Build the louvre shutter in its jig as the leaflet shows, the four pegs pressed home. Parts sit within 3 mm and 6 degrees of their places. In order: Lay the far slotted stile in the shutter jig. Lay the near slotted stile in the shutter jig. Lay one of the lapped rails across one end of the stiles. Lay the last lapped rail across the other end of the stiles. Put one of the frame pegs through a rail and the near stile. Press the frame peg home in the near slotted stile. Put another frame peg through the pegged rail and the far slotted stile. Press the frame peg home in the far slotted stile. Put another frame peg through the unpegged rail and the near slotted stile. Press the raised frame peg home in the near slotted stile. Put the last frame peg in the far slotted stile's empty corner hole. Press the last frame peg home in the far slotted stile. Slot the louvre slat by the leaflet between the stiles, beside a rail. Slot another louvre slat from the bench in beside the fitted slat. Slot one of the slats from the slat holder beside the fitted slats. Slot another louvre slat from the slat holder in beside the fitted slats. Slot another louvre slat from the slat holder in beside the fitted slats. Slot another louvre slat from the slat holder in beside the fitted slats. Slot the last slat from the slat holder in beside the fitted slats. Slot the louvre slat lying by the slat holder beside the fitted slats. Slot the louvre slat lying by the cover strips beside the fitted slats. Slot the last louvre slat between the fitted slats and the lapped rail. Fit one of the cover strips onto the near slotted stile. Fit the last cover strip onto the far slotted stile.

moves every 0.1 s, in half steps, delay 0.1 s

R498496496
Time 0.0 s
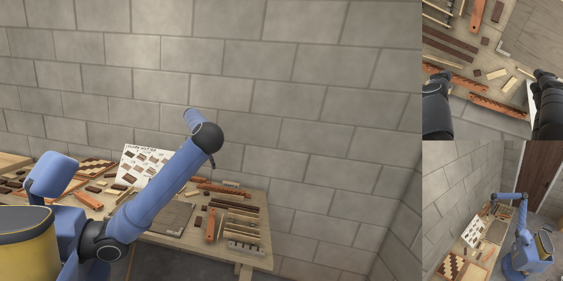C518 R496634532500600500401500484152t500408677i515590678m485590678e502552420

E510506
E536521
E569540
R497498499 E598557
E610565
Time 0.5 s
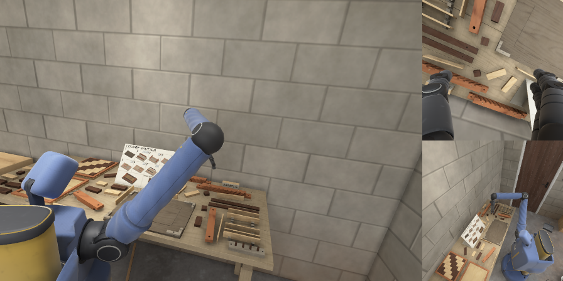C518 R496634532500600500401500484152t500408677i515590678m485590678e502552420

E601560
E573543
hold
hold
hold
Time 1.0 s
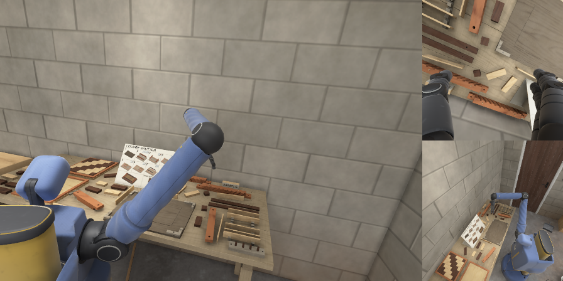C518 R496634532500600499401500484152t500408677i515590678m485590678e502552420

hold
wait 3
R498494498
R498488498e504494503
R498478498e506486503
R499470496e506476503
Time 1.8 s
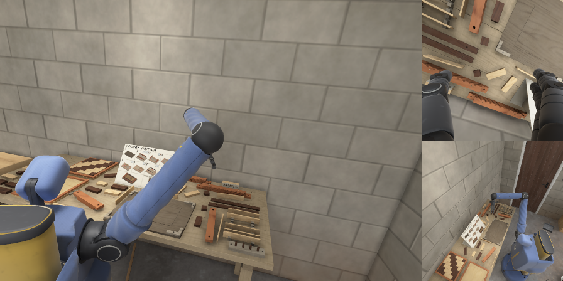C518 R496632532500600499401499484152t500408677i515590678m485590678e502550420

R499462496e506470503
R498454498e503462505
R498448498e499458504
R498446498e497456504
R496448497e499458504
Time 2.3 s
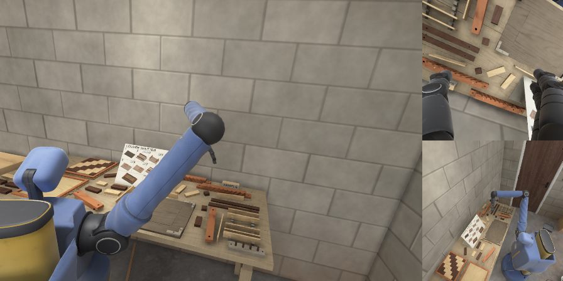C518 R496621532500600500401499484152t500408677i515590678m485590678e501539420

R498454498e503460505
R498456498e505462505
R498456498e505462505
R496452497e503460505
R496454497e504460503
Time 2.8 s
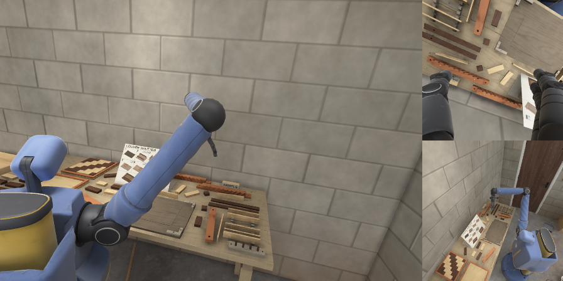C518 R496610532500600499401499484152t500408677i515590678m485590678e501528420

R498454498e504460503
R498456498e506462503
R498454498e505462505
R498456498e505462505
R498452498e504460503
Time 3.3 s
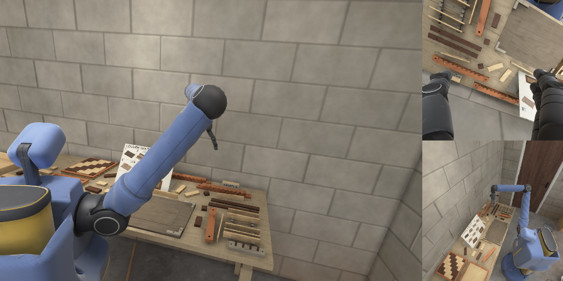C518 R496598532500600500401500484152t500408677i515590678m485590678e501517420

R497454495e504460503
R497454495e504460503
R498456498e505462505
R498456498e505462505
R498456498e505462505
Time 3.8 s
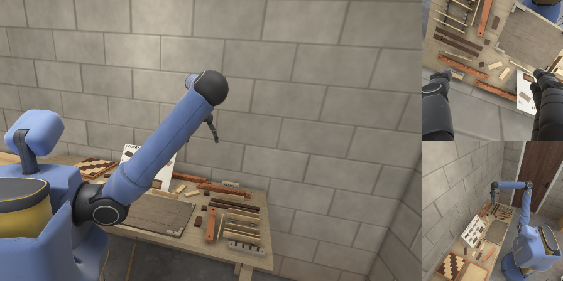C518 R496587532500600500401500484152t500408677i515590678m485590678e501505420

R498454498e506462503
R496452497e503460505
R497452495e503460505
R497454495e504460503
R498456498e506462503
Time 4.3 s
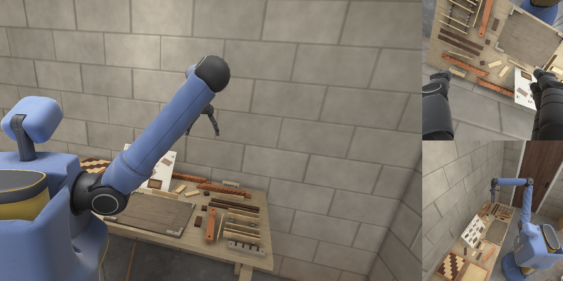C518 R496575532500600499401500484152t500408677i515590678m485590678e501494420

R498456498e505462505
R498456498e505462505
R496460497e508464503
R496468497e512470504
R499478496e512480504
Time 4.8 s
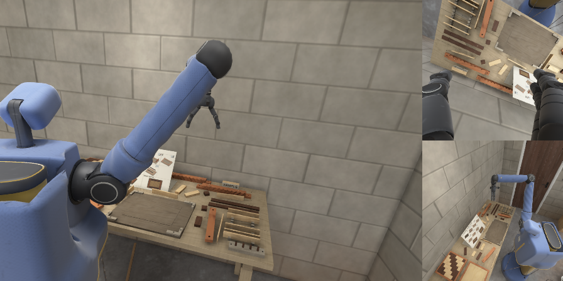C518 R496565532500600500401500484152t500408677i515590678m485590678e502483420

R499488496
hold
hold
hold
hold
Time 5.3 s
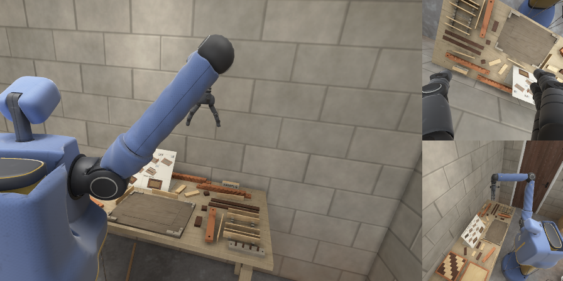C518 R496564532500600499401500484152t500408677i515590678m485590678e502482420

R498494498
R498490498
R496484497e503490505
R497474495e508480503
R499464496e508470503
R499458496e505466505
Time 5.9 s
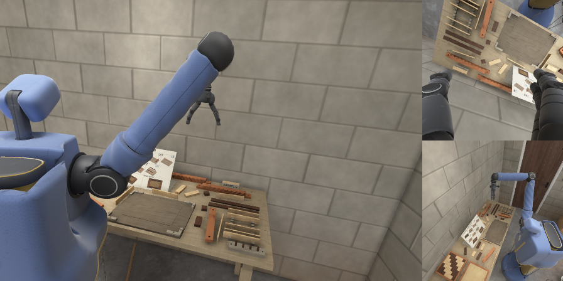C518 R496560532500600499401500484152t500408677i515590678m485590678e502477420

R496450497e501460504
R496444497e497456506
R496446497e497456506
R498452498e501460504
R498456498e503462505
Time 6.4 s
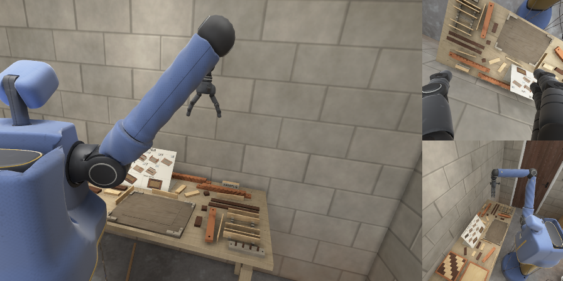C518 R496547532500600499401499484152t500408677i515590678m485590678e501465420

R498456498e503462505
R499454496e503460505
R497456495e505462505
R497454495e503462505
R496454497e503462505
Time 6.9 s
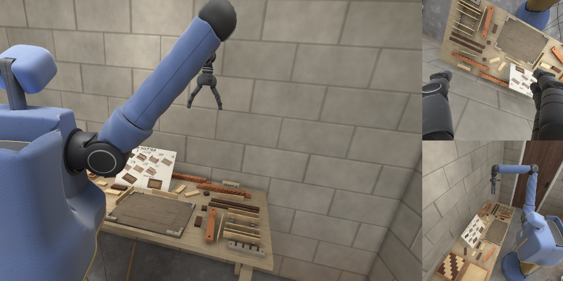C518 R496536532500600499401500484152t500408677i515590678m485590678e501454420

R496456497e505462505
R496454497e505462505
R499454496e505462505
R499456496e505462505
R496456497e503460505
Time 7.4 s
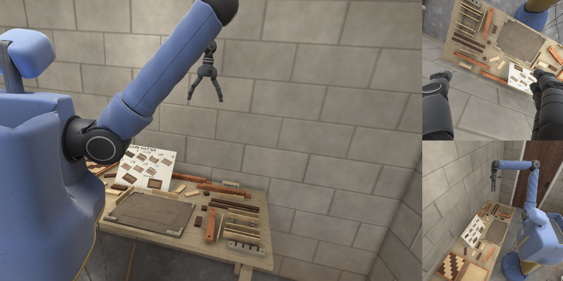C518 R496525532500600499401500484152t500408677i515590678m485590678e501443420

R496452497e503460505
R496454497e505462505
R499456496e505462505
R499456496e503462505
R497454495e503462505
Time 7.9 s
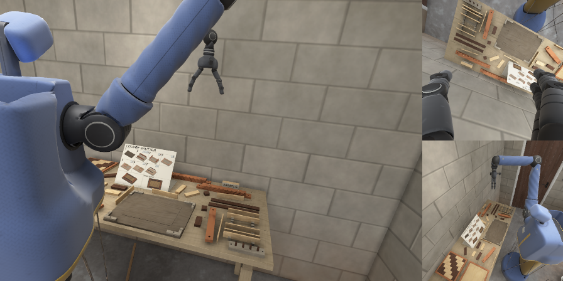C518 R496514532500600499401500484152t500408677i515590678m485590678e501432420

R496456497e505462505
R496452497e503460505
R497454495e503460505
R497456495e505462505
R499454496e505462505
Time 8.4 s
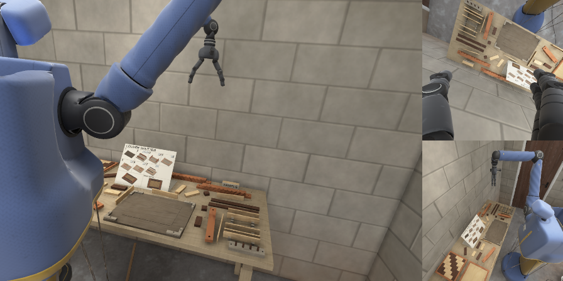C518 R496502532500600499401500484152t500408677i515590678m485590678e501421420

R498456498e505462505
R496462497e509464506
R497472495e513472506
R497480495e510484504
hold
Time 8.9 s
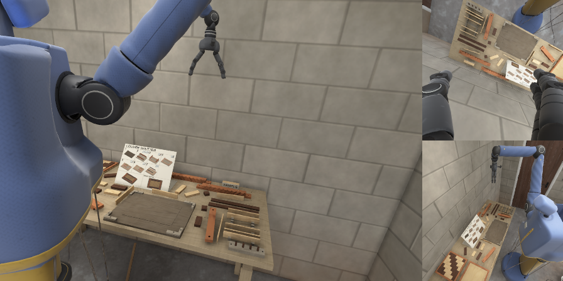C518 R496494532500600499401500484152t500408677i515590678m485590678e503412420

hold
hold
hold
hold
B501507500
B503520500
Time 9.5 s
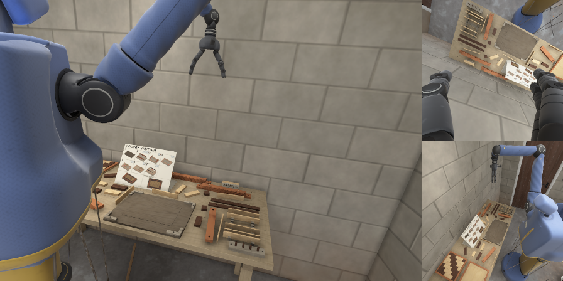C518 R496493532500600500401500484152t500408677i515590678m485590678e501412420

B506534500
B508546500
B510555500
B510558500
B510557500
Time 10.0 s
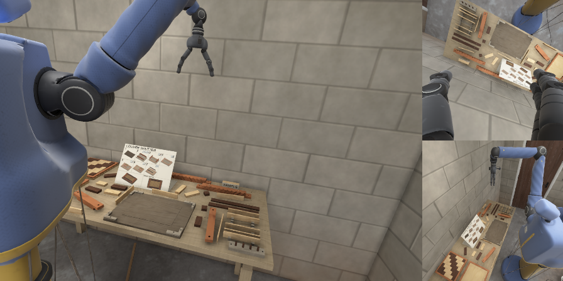C518 R472493532500600500401500484152t500408677i515590678m485590678e476411420

B509551500
R515502496 B507541500
B505528500
hold
hold
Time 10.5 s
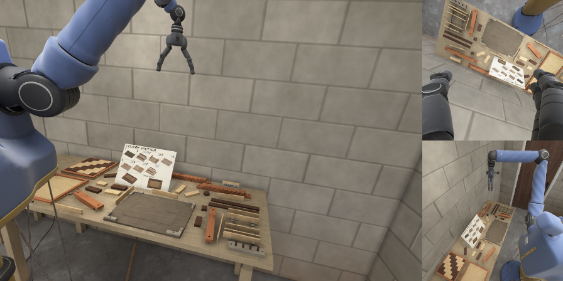C518 R452493532500600499401500484152t500408677i515590678m485590678e459412421

hold
hold
hold
hold
hold
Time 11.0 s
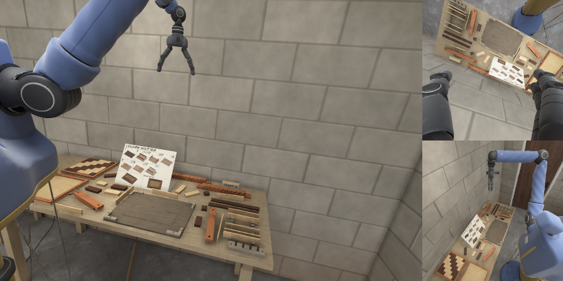C518 R453493532500600499401499484152t500408677i515590678m485590678e458412421

hold
hold
hold
hold
R497496495
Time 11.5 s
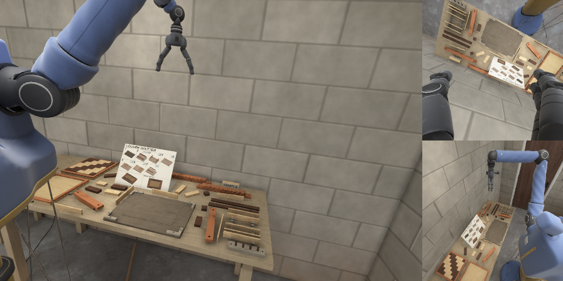C518 R453493532500600499401499484152t500408677i515590678m485590678e458412421

R503500494500498500500
R521508493502494500500
R544520493502492500500
R564532490504488501500
R579544489504484501500
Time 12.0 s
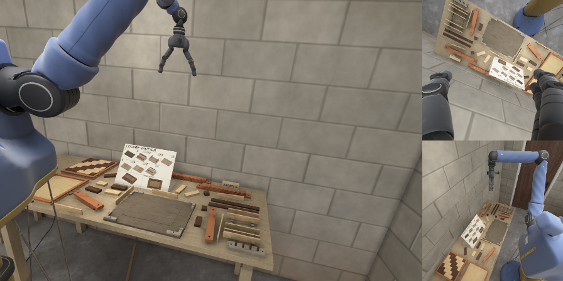C518 R459497532499600500402499479152t500408677i515590678m485590678e463415419

R592556485504480499500
R601568480504478499500
R607582477504476499500
R612596474505472497500
R612612470505468497500
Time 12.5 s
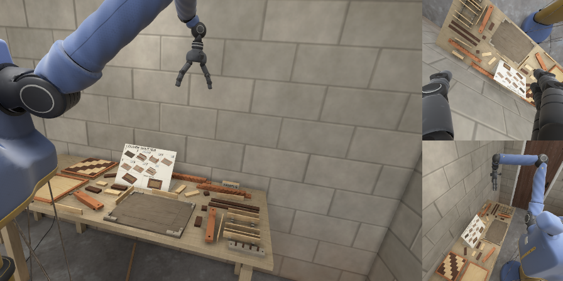C518 R486515528497600503408499460152t500408677i515590678m485590678e477429412

R609624467505466497500
R605638465503464496500e566586482
R593644465503464494500e565592488
R583652465501462494500e562594492
R571654465499460494500e555590499
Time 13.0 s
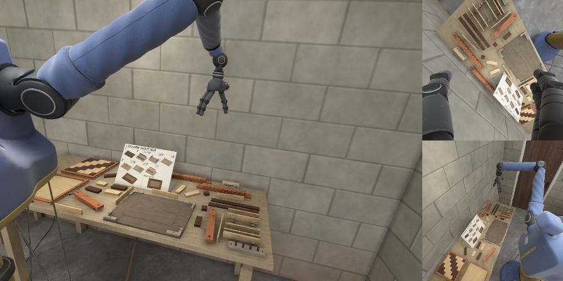C518 R514551520497600505426501433152t500408677i515590678m485590678e494450407

R556652465499460494500e550590502
R544648467499462494500e544588503
R533640469499464496500e539584508
R523630471497466495500e534580514
R514618476497468495500e528570515
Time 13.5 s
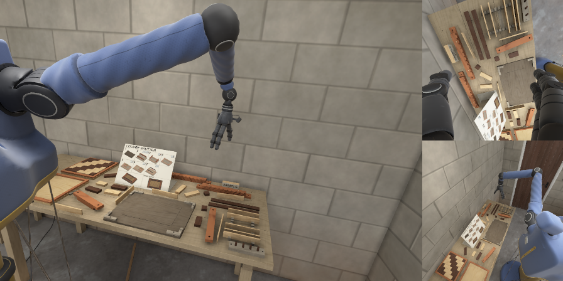C518 R527591512497600503454501411152t500408677i515590678m485590678e504471408

R509602479499470496500e522560514
R505584483499474496500e518554513
R501564484499480496500e514544510
R498546489498486498500e510532512
R497526491500492498500e508526513
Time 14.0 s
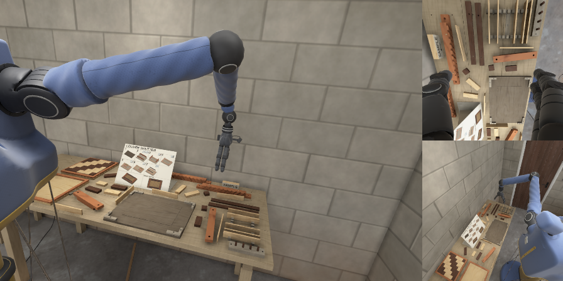C518 R530615508499600500476500403152t500408677i515590678m485590678e508482410

R499510496
hold
R498496498500500500500
hold
hold
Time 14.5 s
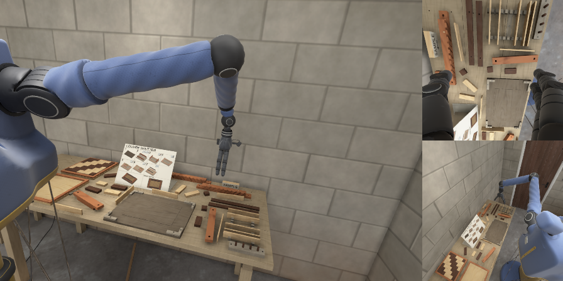C518 R530618507500600500478500402152t500408677i515590678m485590678e508483410

hold
Re506520501
R497496495e508530499
Re508530499
Re508530501
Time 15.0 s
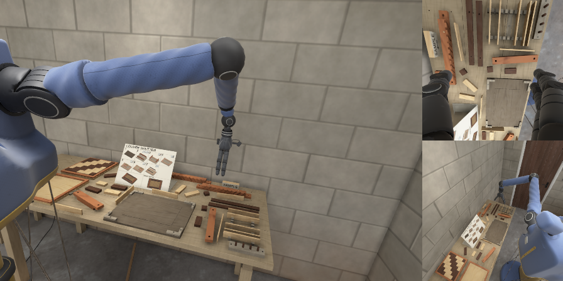C518 R530618507500600500478500402152t500408677i515590678m485590678e509487408

hold
R497486493t500507500i500493500m500494500
R495464481t500512500i500488500m500488500
R491438468t500511500i500489500m500489500
R487414455t500509499i500490499m500490499
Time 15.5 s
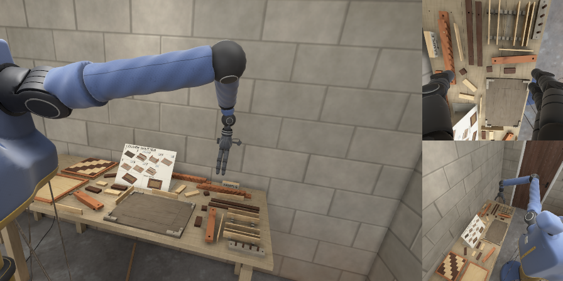C518 R529614505500600500478500402141t500417677i515581679m485581679e509484403

R488398449t500507500i500489500m500489500
R488394451500500500500t500506500i500489500m500489500
R488396460t500506500i500488500m500488500e470430463
R491396466502500500500t500507500i500489500m500489500e464424472
R494394477t500507500i500489500m500489500
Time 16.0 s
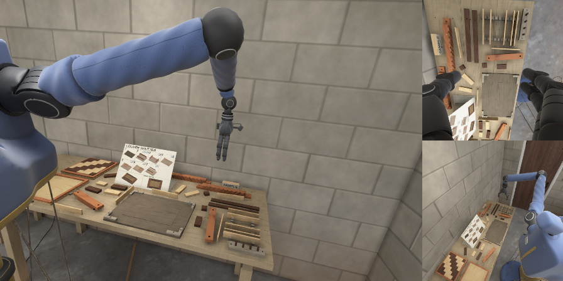C518 R527588494501600501478501402114t500428677i515564678m485564678e500465389

R496392489t500508500i500488500m500488500
R499396508t500508500i500488500m500488500
R505412541502500500500t500509500i500488500m500488500
R512438575t500509500i500488500m500488500
R515486594t500509500i500488500m500488500
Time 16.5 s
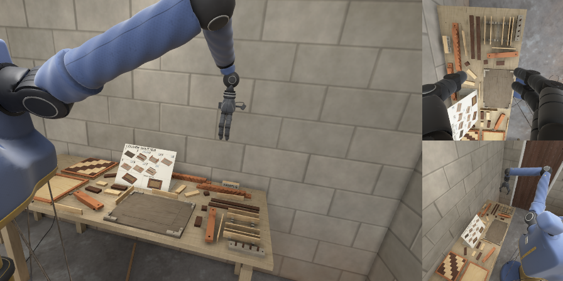C518 R527562497502600503478504402084t500441677i515547678m485547678e496456392

R518526600500500500500t500509500i500495500m500495500
R517554594502500500500t500511500i500495500m500495500
R515566583504500499500t500511500i500496500m500496500e533568582
R512576573t500512500
R509580566t500504499i500495499m500495499
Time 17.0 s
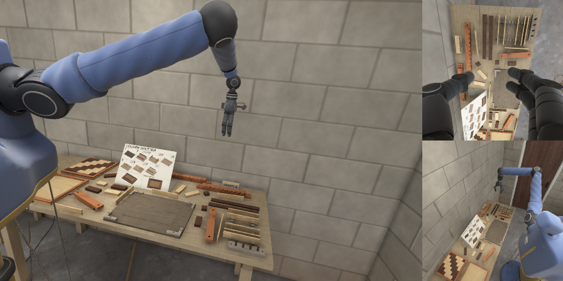C518 R532573522501600504479504402059t500456677i515537678m485537678e503468415

R508584564t500502500i500499500m500499500
R508590562505500497500t500504499i500498499m500497499
R511594558t500512498i500493499m500493499
R509596554t500501500i500501500m500501500
R508598550504502499500t500499501e518604554
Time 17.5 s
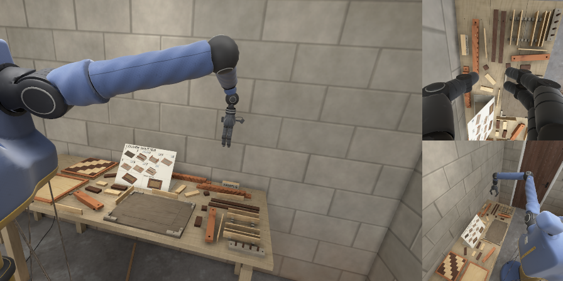C518 R536596539501600505479505402043t500466676i515531677m485531677e508487432

R509594546t500496501e517618545
R506580535e514622537
R504568527503500496500e510616528
R502562523e506632525
R503554519502500498500
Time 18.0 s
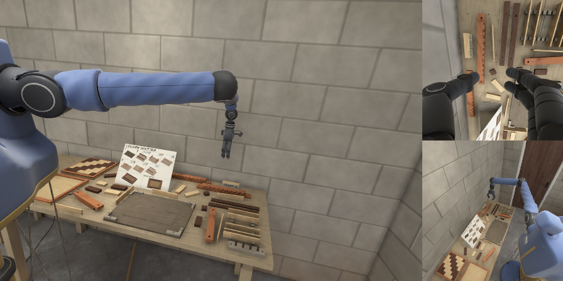C518 R538618550502600507478507403050t500463677i515535678m485535678e510514440

R502550511e495644515
R501548508e489596516
R498546512e488572526
R497564520502500498500e484592536
R501580529e477602543
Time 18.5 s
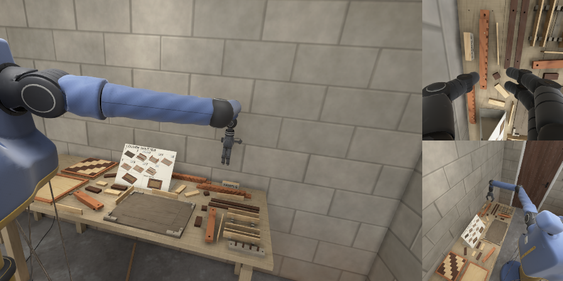C518 R539631555501600507478508403050t500463677i515535678m485535678e509537445

R503598531502500498500e472594546
R503604533e472568550
R503602529503500496500e473554550
R504602527505500497500
R504602525
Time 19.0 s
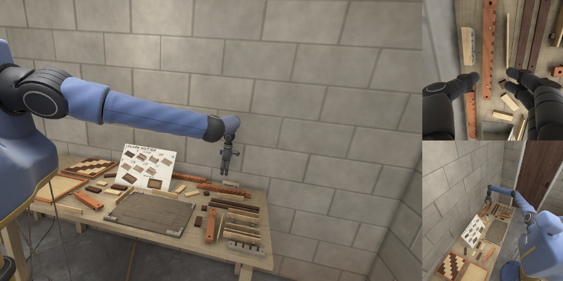C518 R541658564502600508478509403050t500463677i515535678m485535678e503555456

R504604523
R503594521
R502576514503500496500
R501546506
R498518498
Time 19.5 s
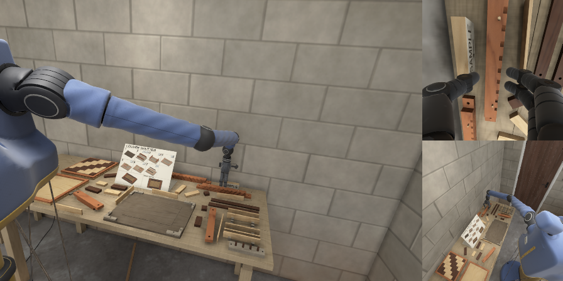C518 R542682570502600510479510403050t500463677i515535678m485535678e495568466

hold
hold
hold
hold
R496510497
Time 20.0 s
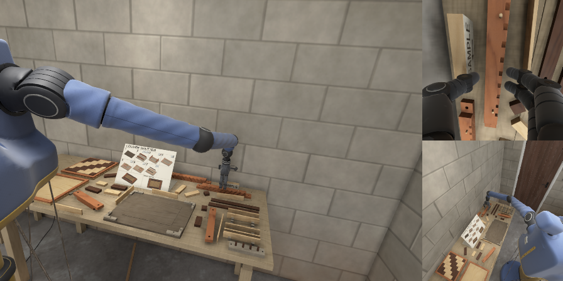C518 R542683570503599510479511403050t500463677i515535678m485535678e495568465

R495524495
R495532495
R499530496
R499524496
R497518495
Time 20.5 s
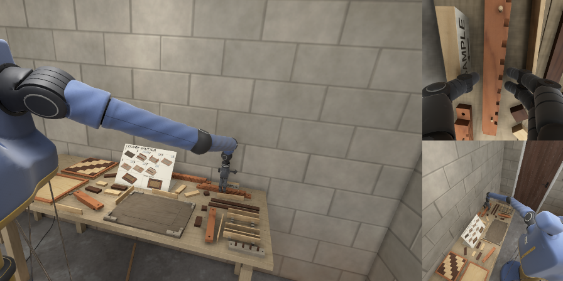C518 R542691570503599510479511403050t500463677i515535678m485535678e492572468

R497508495
hold
hold
hold
Rt500504500i500496500m500496500
Rt500511500i500489500m500489500
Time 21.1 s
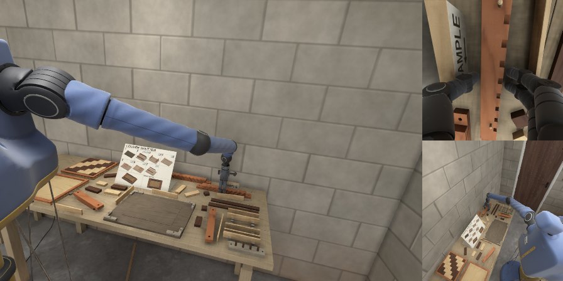C518 R542693570503599510479511403050t500463677i515535678m485535678e491573468

Rt500507498i500495499m500495499
Rt500502500i500498500m500498500
Rt500506498i500496499m500496499
Rt500517495i500487497m500487497
Rt500528490i500479494m500479494
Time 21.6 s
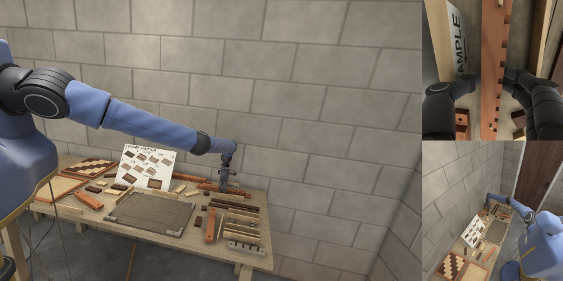C518 R542694570503599510479511403036t500470676i515528678m485528678e491573468

Rt500530488i500477492m500477492
hold
Rt500527489i500478493m500478493
Rt500526490i500479493m500479493
hold
Rt500525490i500480493m500480493
Rm500480494
Ri500480494
Rt500525491
hold
R497492495
R495490493
R495490493
Rt500523491m500481493
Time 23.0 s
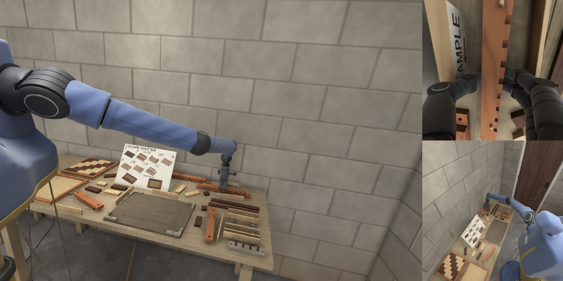C518 R541693570503599510479511403034t500472676i515528678m485528678e492572467

R497492495
hold
hold
R497484495
R497470495
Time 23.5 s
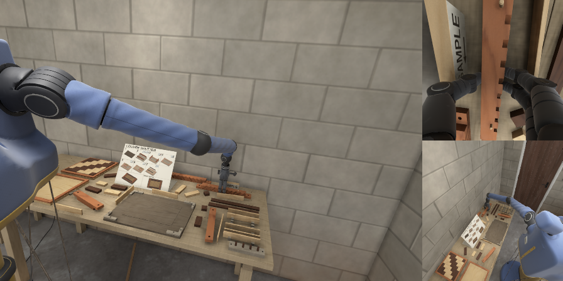C518 R541693569503599510479511403034t500472676i515528678m485528678e492572467

R497446495
R495424493
R486424475500500498500
R464444449e541442446
R444464432e547418437
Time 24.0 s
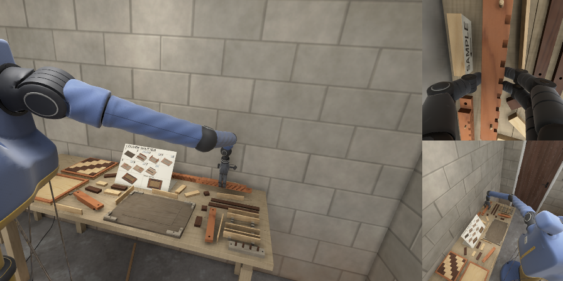C518 R538678565504599511479511403034t500472676i515528678m485528678e501561456

R431470426e542410442
R418476430e530424450
R409480436500500502500e522432465
R404484444
R403486450
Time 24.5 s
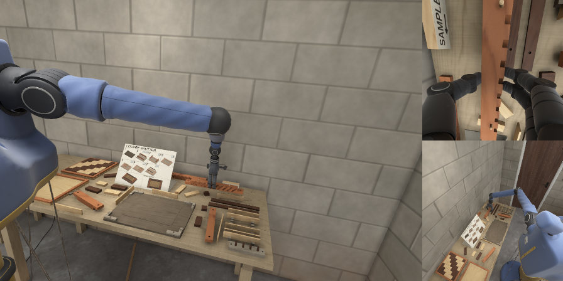C518 R516674548505599511479512403034t500472676i515528678m485528678e510536442

R400486453500498502500
R400488457
R397492461500500500500
R397494463
R396496465
